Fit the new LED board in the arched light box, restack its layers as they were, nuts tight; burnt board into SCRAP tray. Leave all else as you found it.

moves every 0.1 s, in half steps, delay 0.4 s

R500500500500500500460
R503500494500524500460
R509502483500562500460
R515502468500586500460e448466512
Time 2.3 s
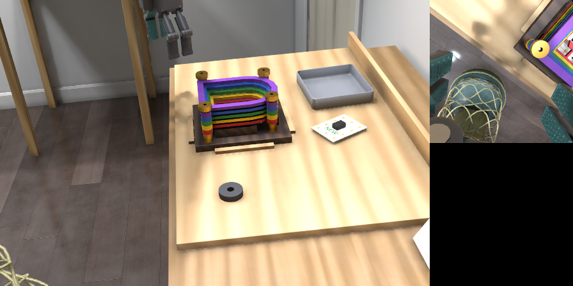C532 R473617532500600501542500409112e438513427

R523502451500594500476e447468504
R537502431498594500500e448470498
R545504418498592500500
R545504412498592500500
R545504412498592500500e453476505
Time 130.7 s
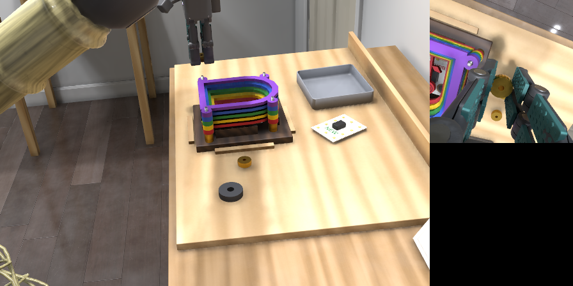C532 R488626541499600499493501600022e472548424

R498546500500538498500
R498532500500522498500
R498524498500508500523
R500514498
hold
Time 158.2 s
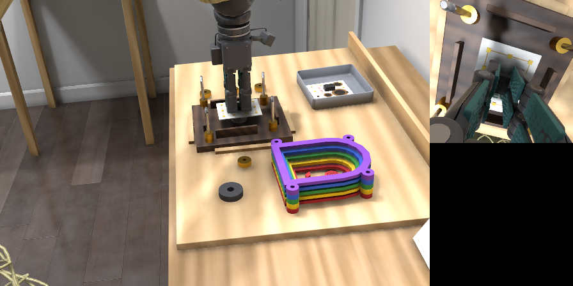C532 R507642511500600499509499400015e450523425

R500512502
R500516502e510508503
R500524500e512510504
R500532500e511512506
R500538500e513514508
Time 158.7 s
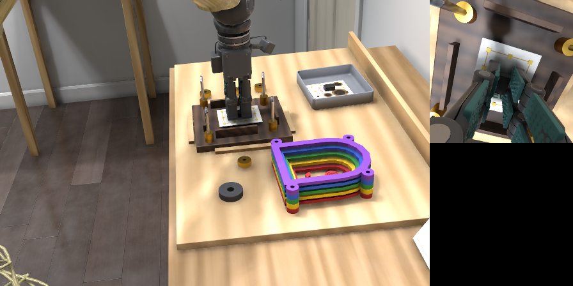C532 R507646511500600500509500400015e451524426

R500542500e513514510
R500544500e513514510
R500542500
R500532500
R500520500
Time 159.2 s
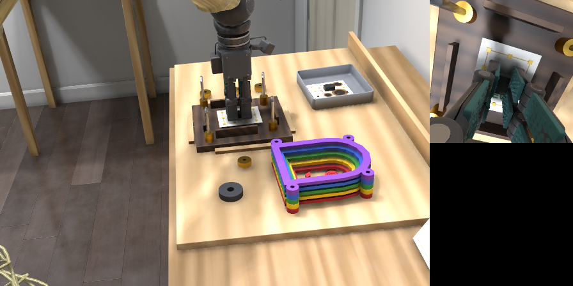C532 R507646511501600500509500400015e452525426

R500510500
R500500502
R500494502
R500490502
hold
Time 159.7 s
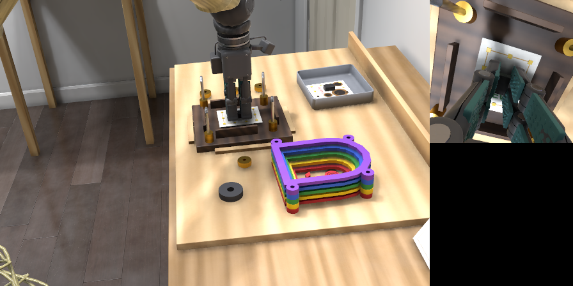C532 R507646511501600500509500400015e452525426

R500492502500500500500
hold
hold
R500500500
R500502500
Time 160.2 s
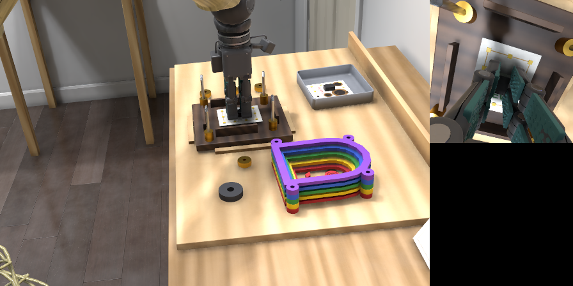C532 R507645511500600500509500400015e451524426

R500502500
R500500502500500500521
hold
hold
hold
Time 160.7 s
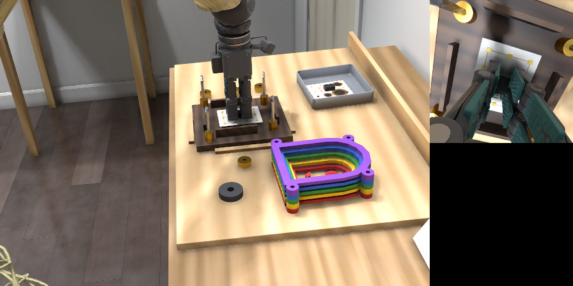C532 R507646511500600500509500400015e452524426

R498498500
R498486500e497498492
R500472500500498500506e494496485
R500448500500484500500e491494476
R500430500500468500500e489494466
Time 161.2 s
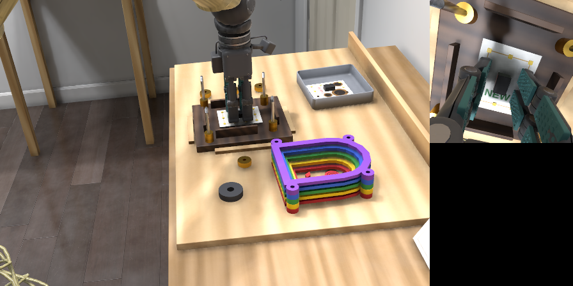C532 R507646511500600500509500400036e452524426

R501424496500458500500e492498458
R504430488498454500500e497506455
R510450471498452500500
R517472450500452500500
R527488425500454502500
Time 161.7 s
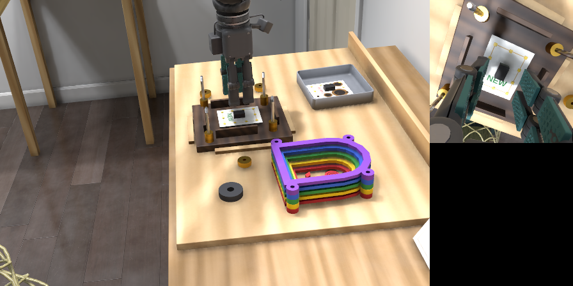C532 R507633511500600500524500403042e450523421

R532496408500454502500e509540408
R535500400500452500500e506546402
R537500398500452500500e502546405
R537500398498454500500e497546413
R535500398498454500500e494548416
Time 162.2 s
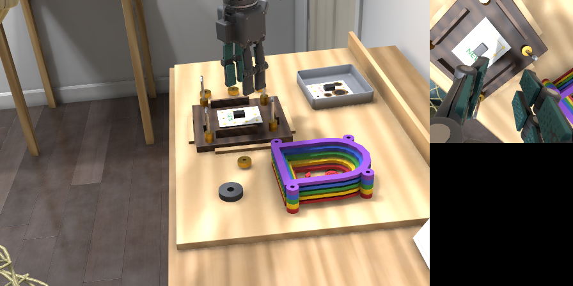C532 R512623498500600500564500423042e450527405

R535502402498452500500e493550422
R532506410498452500500e494548432
R526524431498454500500e500546447
R517538454498454500500
R509540477498452500500
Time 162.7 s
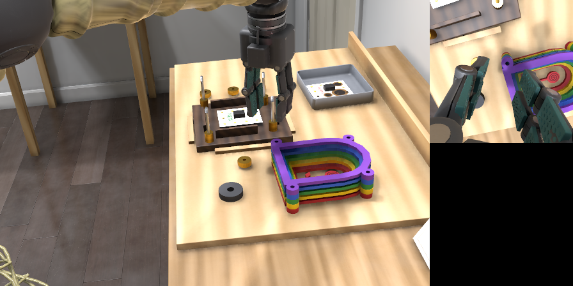C532 R522624470500600501591500458042e450540379

R503532492500456500500
R500516500500474500500
hold
hold
hold
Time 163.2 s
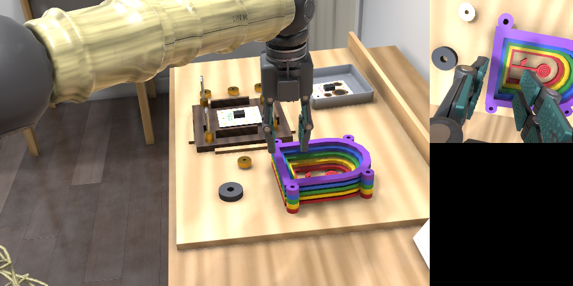C532 R527631456500600500600500501042e450552366

hold
R498512502500498500500
R498524502
R498540502e510516498
R498550502e512520498
R500552502e512518500
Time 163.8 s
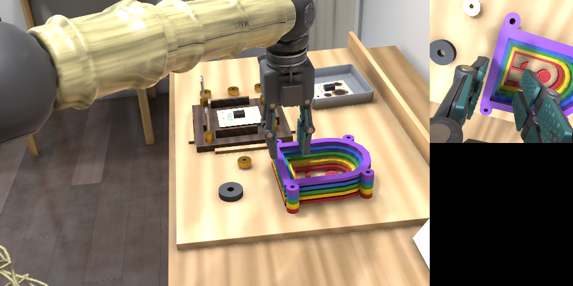C532 R527633456500600500600500508042e451554365

R500546502e510514501
R498536502e508510501
R498530500e506508501
R498524500e506508501
R500520502e506508501
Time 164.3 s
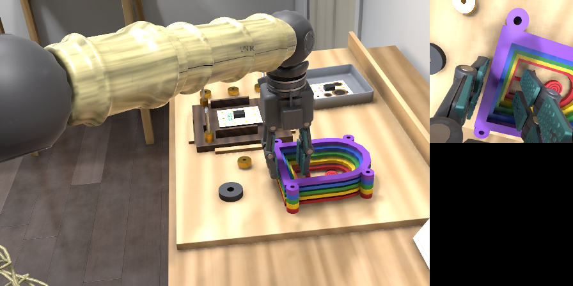C532 R527645456500600500600500509042e454558365

R500512502
R500504502500500500460
R500500500500500500490
R500500500498500500460
R500500500
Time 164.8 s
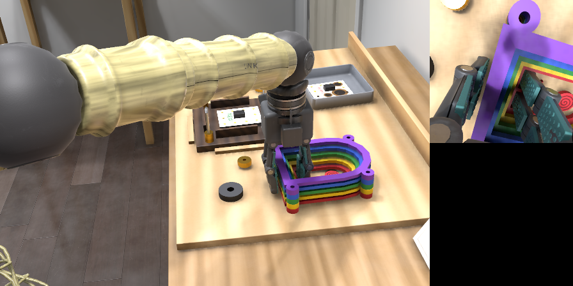C532 R527652456500600500600500509042e456560366

hold
hold
hold
hold
R500490500
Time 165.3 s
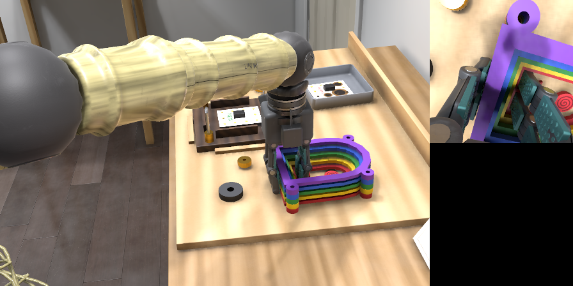C532 R527652456500600500600500509036e456560366

R500480502
R500464502500500498500
R498454502
R498436502e487486494
R500424502
R500418502
R495422507
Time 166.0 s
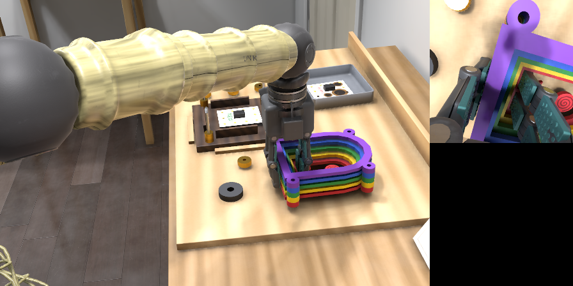C532 R527647456500600500600500509036e455558366

R487436518e491478509
R481456530
R471476546
R458488563
R446494577e507474537
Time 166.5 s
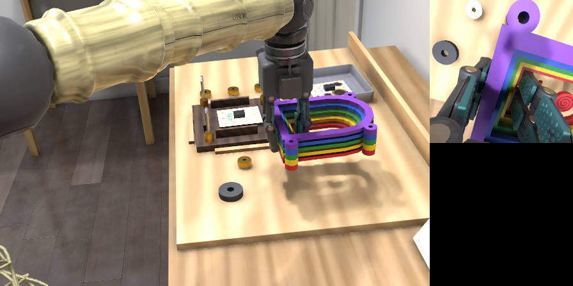C532 R526628457500600500600500509036e451553366

R438496588e507472546
R438500592e508468554
R438498594e508468558
R436498594e507468562
R436498592e507468564
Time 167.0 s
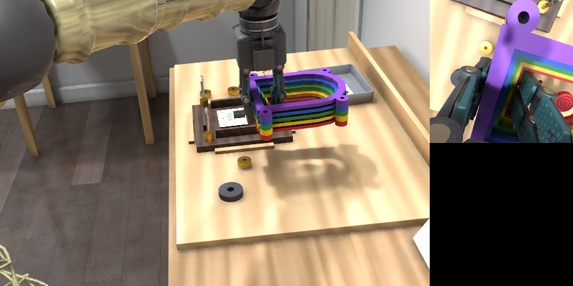C532 R516624473500600499600500509036e451546373

R443500583e505472559
R453498572e502476553
R461500557e502484545
R469502544
R482510526502502500500
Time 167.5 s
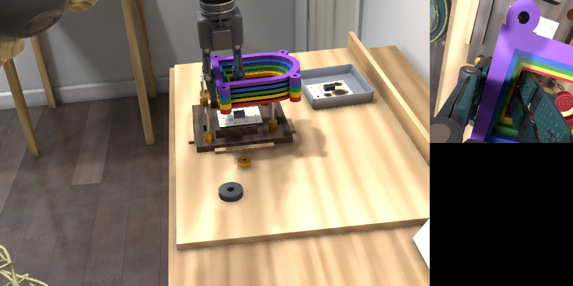C532 R499624497500600499600500509036e453537389

R492514513
R497510504
hold
hold
hold
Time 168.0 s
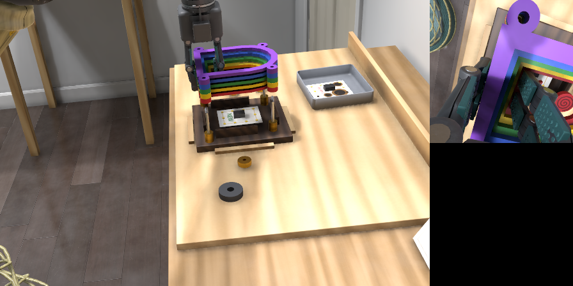C532 R491625509500600500600500508036e454533401

hold
R500502502
R497506504
R497510504498502498500
R500512502
R500512500500500498500
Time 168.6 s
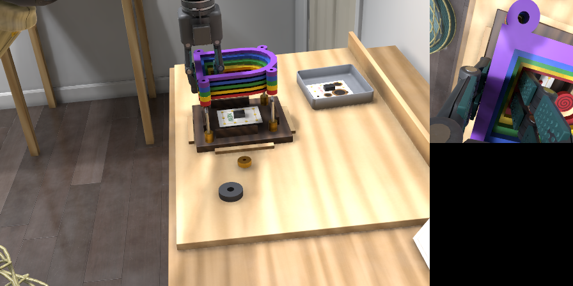C532 R491626509500600500600500508036e454533401

R500514500
R498524500
R498530502
R498534502e516514504
R500536502e518516505
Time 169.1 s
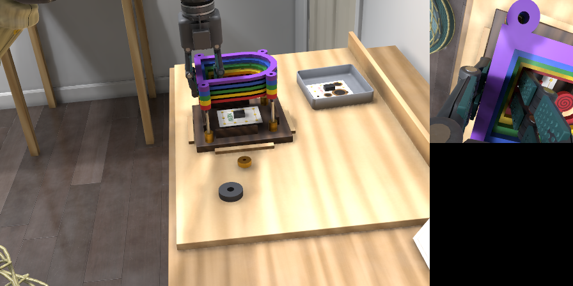C532 R491629510501600500600500508036e455533402

R500534500e513512506
R498528500
R498520502
R498514502
R498508500
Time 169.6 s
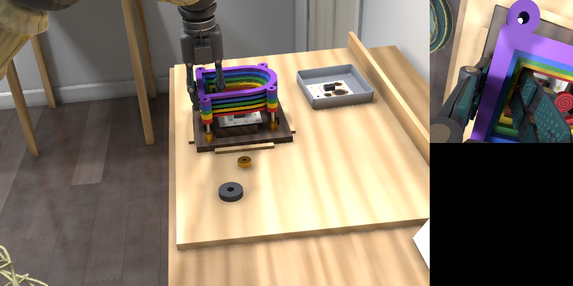C532 R491638510501600500600499508036e458536404

hold
hold
R498502502500500500510
R498502502500500500506
R498500500
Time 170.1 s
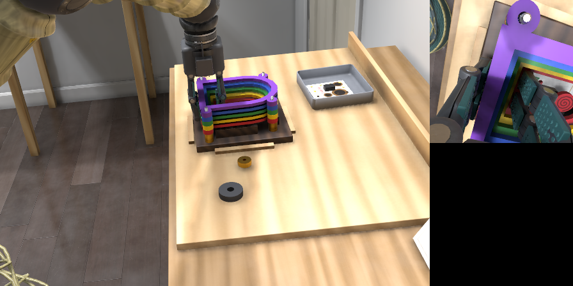C532 R491643510501600500600499508036e459537405

R498496500
R500486500
R500474500
R500460500
R498450502
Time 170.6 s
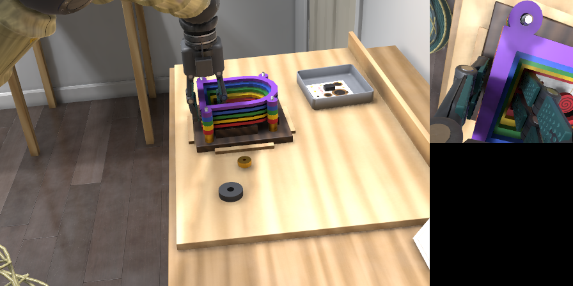C532 R491643510500600500600500508042e459537405

R499438504500492500500e486490488
R499430508500482500508e490494488
R499440522500470500500e499498504
R496460544500462500500e510502528
R496482570498458502500e522506554
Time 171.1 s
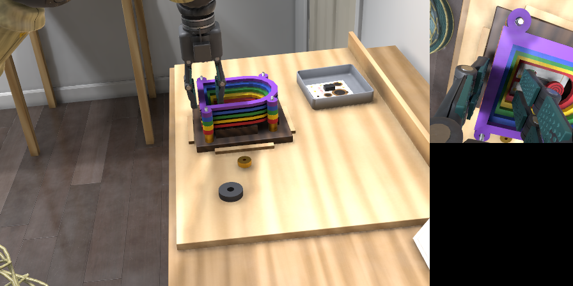C532 R491634510501600500600499509042e456534403

R495494588498456502500e527508575
R493500600500456500500e528510585
R491506602502456500500e528514587
R493518590502456500500e529522577
R495534572500456500500e529530563
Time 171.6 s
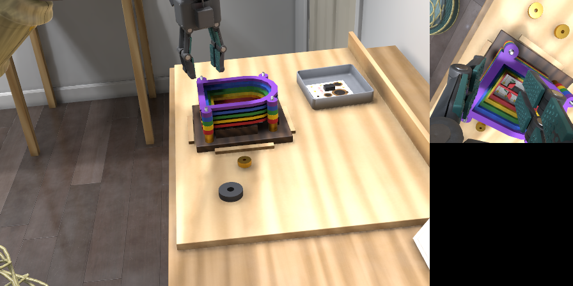C532 R490622521500600499592500540050e457534408

R497552548500456498500e530536543
R498560526502458500500
R498552512502458500500
R500536502502460500500
R498518500502474500500
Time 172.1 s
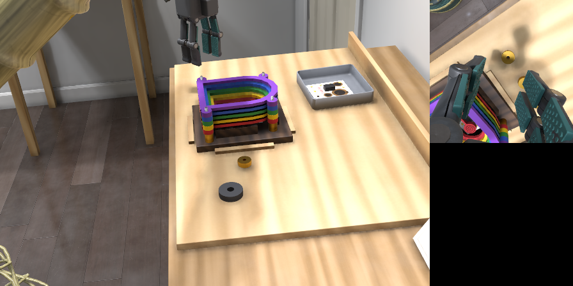C532 R489627544500600499568501573050e465539430

hold
hold
hold
R500512500500510500500
R500526500500520500500
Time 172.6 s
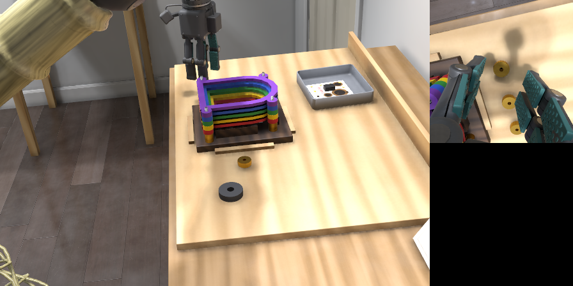C532 R488637547500600500542500591050e471547433

R500538502500524500500e504506511
R500542502500522498500e506510511
R500540500500514500500
R498534500
R498528500
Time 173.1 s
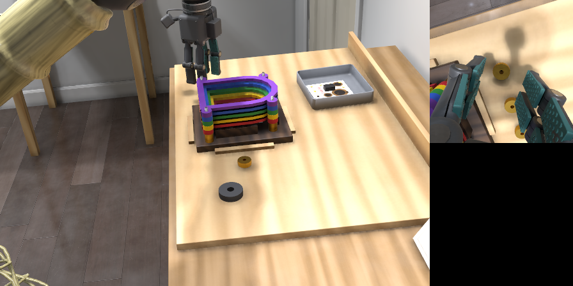C532 R488641547500600500550500586050e471547433

R498522500
R500512500
R500504500
hold
R500498500500500500460
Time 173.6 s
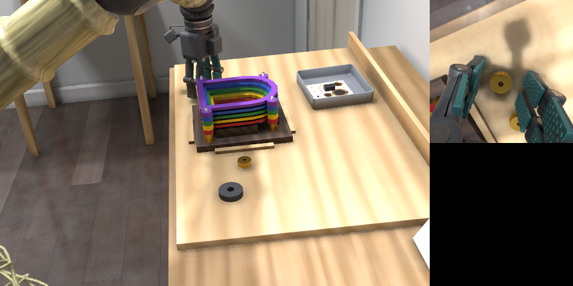C532 R488651547500600500557500582050e473550436

R500500500500500500460
R500500500500500500460
R498500500500500500468
hold
hold
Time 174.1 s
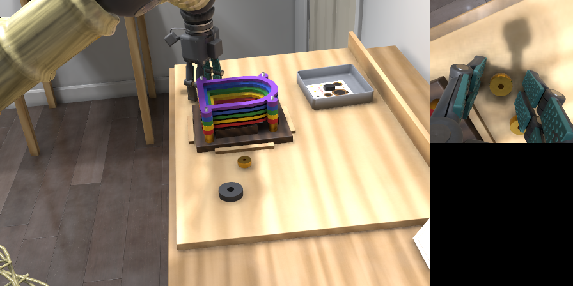C532 R489652547500600500557500582042e473550436

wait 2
R500484502500494498500
R500466502500486498500
R500442500498466500500e498496484
R500424500498448502500e499500478
R500404498500438502500e496494473
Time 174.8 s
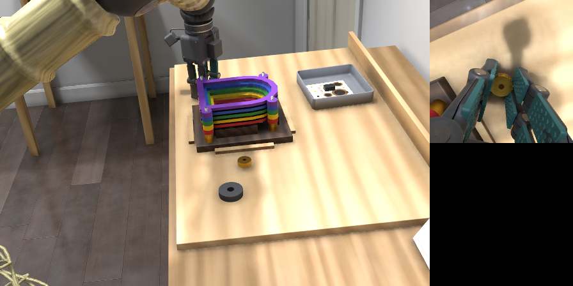C532 R488652547500600500557500582022e473550436

R499394492500436500500e493490469
R498404473500438500500e492492456
R499428453500438500500e496502443
R502454434500436500500e501514427
R499478425498436502500e503522424
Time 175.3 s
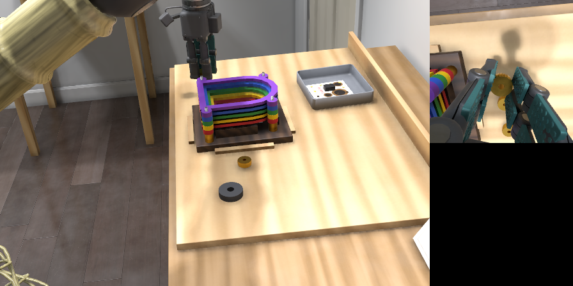C532 R489635546500600500525500597022e472548431

R499492437498436502500e505526438
R500498460498442500500e506526458
R499500482498464500500
hold
R500500502500498500500
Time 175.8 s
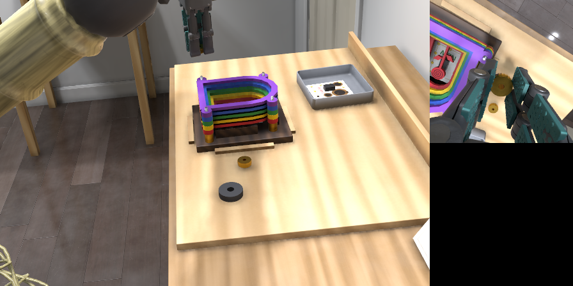C532 R488618533501600500466500594022e471550414

hold
R500500500
R500500500
R498508500
R498520500
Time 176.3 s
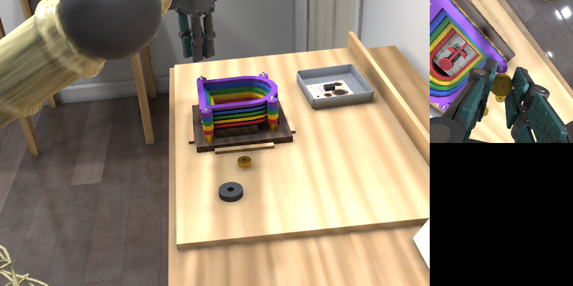C532 R488617527501600500441501581022e472553409

R500532500
R500538500
R498534500
R498526500
R500518500
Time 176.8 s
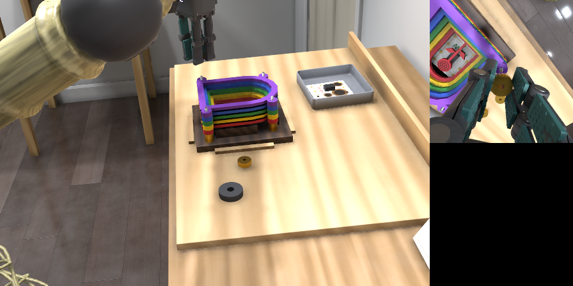C532 R488620527501600500441500581022e472554409

R500514500
R500512500
R500510500500508500500e506510499
R498506500500546500500
R498506500500586500500
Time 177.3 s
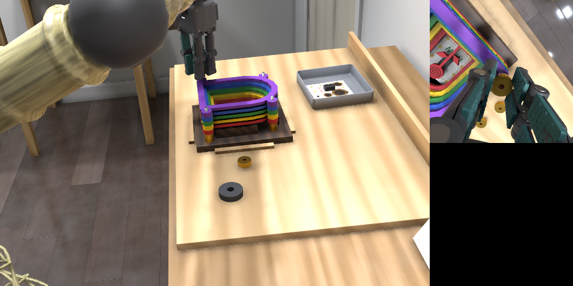C532 R488628527501600500441500581022e474556409

R498506500500606500500e480464509
R498506500500610500500
R498506500500610500500e478462513
R498506500500610500500
R498506500500610500500e473458516
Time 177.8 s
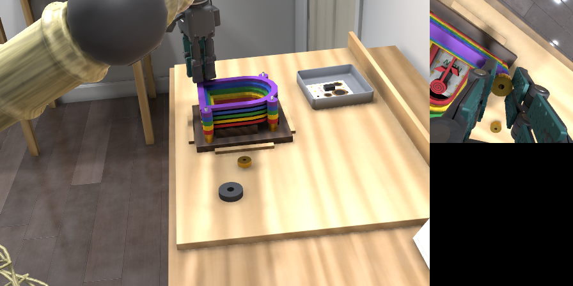C532 R488629527500600500470500596022e473554409

R498506500500610500500
R498506500500612500500e469454522
R498506500500614500500
R498506500500614500500e463450529
R498506500498614500500
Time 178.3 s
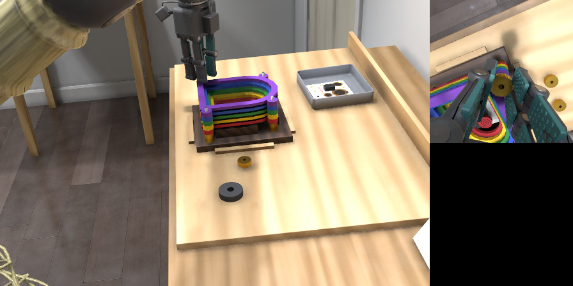C532 R488629527500600500565500576022e466543413

R498506500498616500500e456448540
R498506500498620500500
R498506500500620500500
R498506500498622500500e441446556
R498506500498622500500
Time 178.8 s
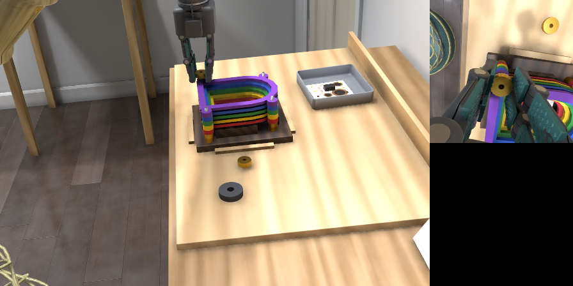C532 R488629527500600501598500482022e456530419

R498506500500622500500
R498506500498622500500e435454573
R498506500498622500500
R498506498498622500500
R498506498498622500500e428470590
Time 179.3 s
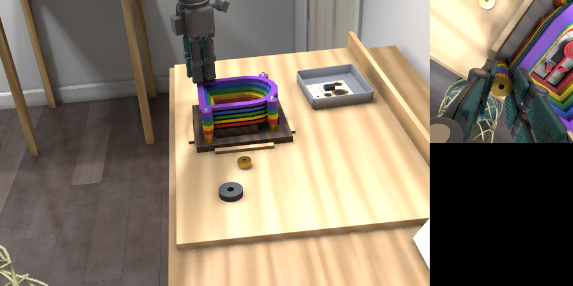C532 R488629527500600501528500404022e441516432

R498506498498622500500
R498506498498622500500e429484595
R498506498498614500500
R498506498498572500500
hold
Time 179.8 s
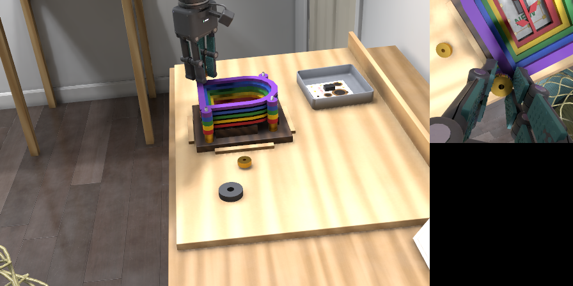C532 R488629527500600501425501433022e423505452

hold
hold
R498506498498494502513
R498506498498482502500
R500504500498444500500e534504459
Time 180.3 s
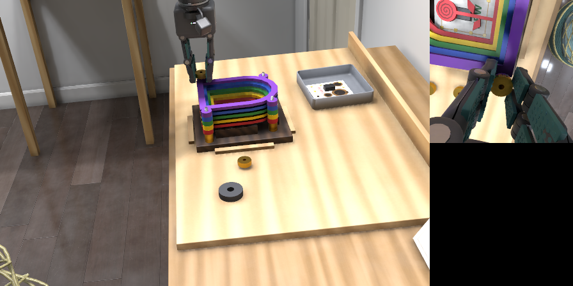C532 R488629527500600501400500503022e410502469

R498500502500404500500
R500500498500386500500
R502500498500382502500e571522413
R500498502500382502500
R500500502502384502500e573534418
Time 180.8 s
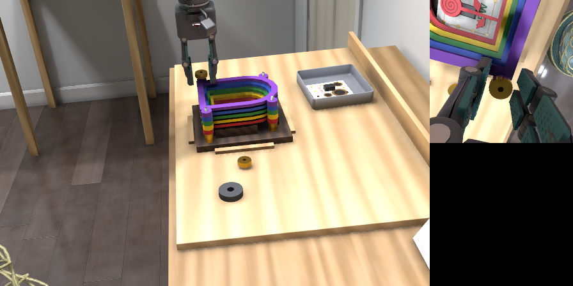C532 R488630527500600500401500484035e413503465

R500500500502384500500
R500500500500384500500e569546427
R498498502500382502500
R500500502500382502500
R500500500500382500500e563554445
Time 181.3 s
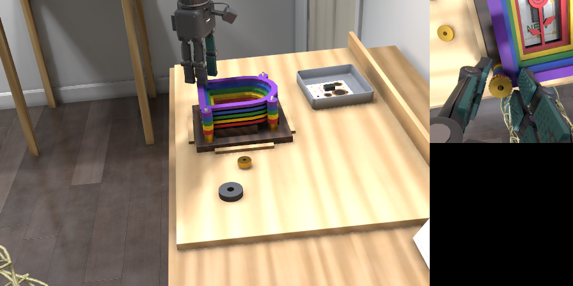C532 R488630527500600500468500405035e431509443

R498500502500384500500
R500500500502384502500
R500500500500384502500e551560459
R500500502500384500500
R500500502500386500500
